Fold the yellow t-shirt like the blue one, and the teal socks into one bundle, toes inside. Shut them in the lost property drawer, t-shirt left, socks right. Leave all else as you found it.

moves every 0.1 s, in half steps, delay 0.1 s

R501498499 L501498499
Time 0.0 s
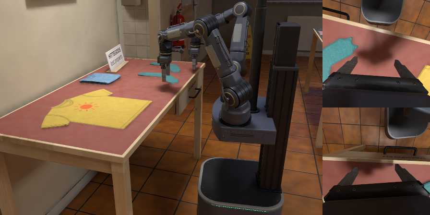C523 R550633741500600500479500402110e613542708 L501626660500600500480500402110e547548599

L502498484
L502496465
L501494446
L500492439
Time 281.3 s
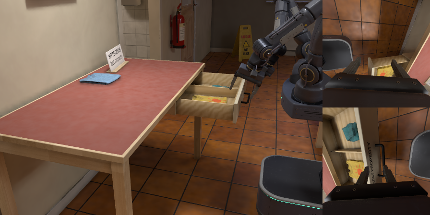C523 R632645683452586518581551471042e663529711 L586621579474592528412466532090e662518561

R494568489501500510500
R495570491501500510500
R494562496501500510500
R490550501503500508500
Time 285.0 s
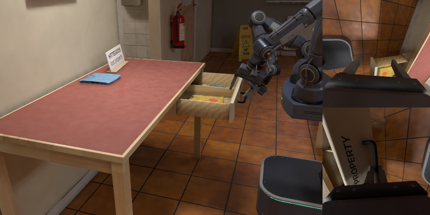C523 R619668685442578521574562474012e637555710 L586621579474592528412466532090e662518561

R459500515502502506500
R457500515
R455500516502502506500
R453500517501500508500
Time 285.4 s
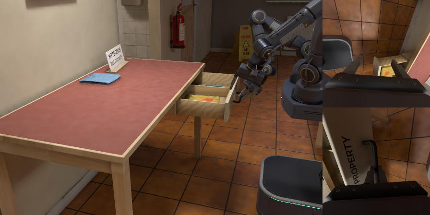C523 R612668687441578521573563474012e639554712 L586621579474592528412466532090e662518561

R453500517e501500502
R451500518502500506500
R449500518502502506500
R449500518503502508500
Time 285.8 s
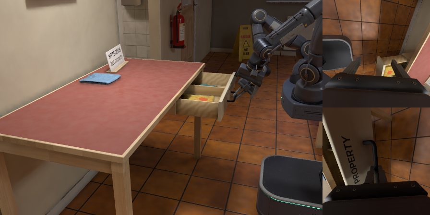C523 R604668690439576522572565475012e639553712 L586621579474592528412466532090e662517561

R447500519
R447500519502500506500
R447500519502500506500
R447498519503500508500
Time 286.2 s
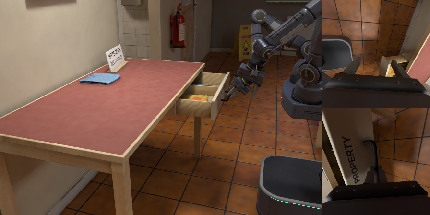C523 R595668693437574523570567475012e639554713 L586621579474592528412466532090e662517561

R447498519
R445498520503502508500
R447498519
R447498519501500508500
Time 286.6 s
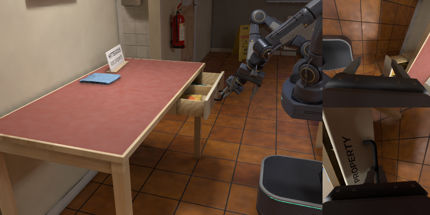C523 R585668697435572524568569476012e639555714 L586621579474592528412466532090e662517561

R447498519501500508500
R449498518
R449498518502500506500
R449498518503500508500
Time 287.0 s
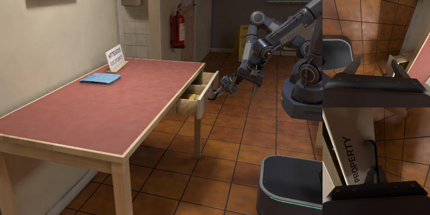C523 R577668700433571524567571477012e638557714 L586621579474592528412466532090e662517561

R451498518
R453498517502500506500
R455498516502500506500
R455498516
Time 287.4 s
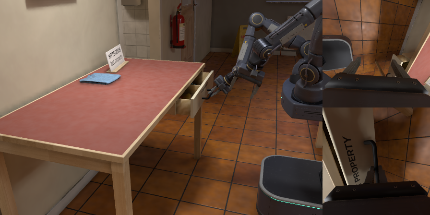C523 R568668703432569524565573477012e636559714 L586621579474592528412466532090e662517561

R459498515502502506500e491512493
R460498514e491514493
R462498513500500506500e492514496
R464498513500500506500
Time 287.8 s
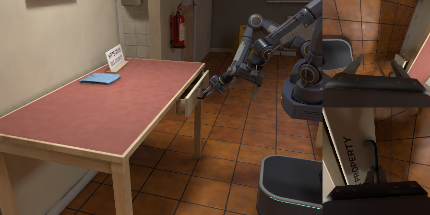C523 R561668705431568525564574478012e635561713 L586621579474592528412466532090e662518560

R466498512502500506500
R470498511
R472498510
R474498509501500504500
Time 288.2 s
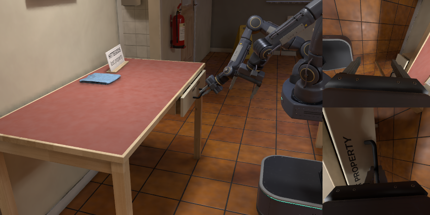C523 R556668707429566525563575478012e634563712 L586621579474592528412466532090e662518560

R477498508
R479498507502500506500
R483498506
R487498505
